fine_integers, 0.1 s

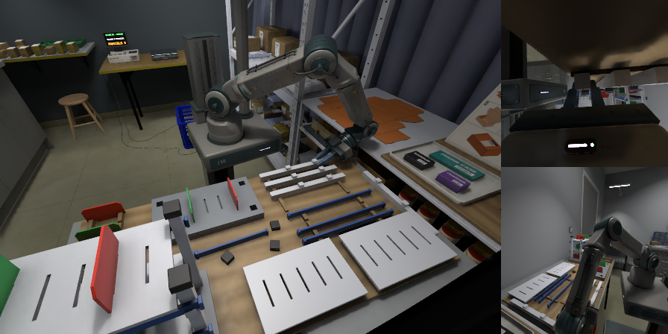R 346 273 857, -9 -85 -53, 99 -11 0, 20. Base. Camera 881 -272 1420, -70 33 -63, 44 90 -1
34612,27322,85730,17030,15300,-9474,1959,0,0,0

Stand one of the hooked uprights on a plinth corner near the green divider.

34616,27344,86716,17036,15318,-9456,13,-3,0,0
